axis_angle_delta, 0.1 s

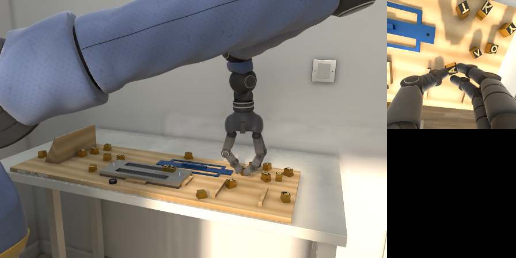R 706 -439 72, 4 -6 -100, 24 -97 6, 10, tips 0 -19 176, 15 19 178, -15 7 177. Base. Camera -233 -723 447, 87 42 -26, 44 -90 1

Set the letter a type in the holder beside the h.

position: -0.5 3.5 1.1; rotation: -0.07 -0.03 -1.00 15.0; gripper: 0.0; thumb: 0.0 0.3 -0.1; index: 0.0 -0.5 -0.1; middle: 0.0 -0.1 0.0
base: 0.0 0.0 0.0
